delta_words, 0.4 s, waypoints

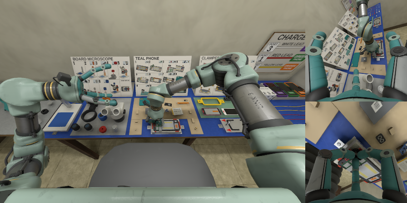R 19 570 327, 0 100 0, 95 0 30, 9, tips 0 -12 131, 11 6 130, -12 5 132. L -168 268 301, 90 26 36, 38 -3 -92, 142, tips 0 82 147, 71 -41 147, -71 -41 147. Base. Head 0 49. Camera 599, 0 75 66, 100 0 0

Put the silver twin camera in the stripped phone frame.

R down 1 close 1t500499500i500501500m500500500 L right 0 tipaway 0 B500500500 E499499
